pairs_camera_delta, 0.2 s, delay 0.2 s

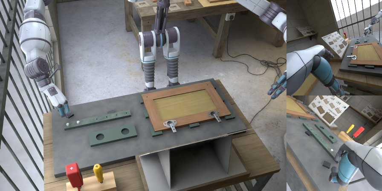R -393 89 1316, 6 74 67, 60 51 -61, 14, tips 24 34 133, 26 83 135, 8 54 93. L 628 -31 1256, -42 68 60, 59 -30 75, 119, tips 21 14 152, 30 -130 154, 6 -130 154. Base. Camera 1078, 0 -69 -72

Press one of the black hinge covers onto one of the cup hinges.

R: position x=+10 y=+4 z=+9 rotation rx=+0.1 ry=+0.0 rz=+0.1 grip=-1 thumb thumb_x=+0 thumb_y=+0 thumb_z=+0 index index_x=+0 index_y=+0 index_z=-1 middle middle_x=+0 middle_y=+0 middle_z=+0 | L: position x=+0 y=+0 z=+0 thumb thumb_x=+0 thumb_y=+0 thumb_z=+0 index index_x=+0 index_y=+0 index_z=+0 middle middle_x=+0 middle_y=+0 middle_z=+0 | base forward=+0 left=+0 turn_left=+0.0
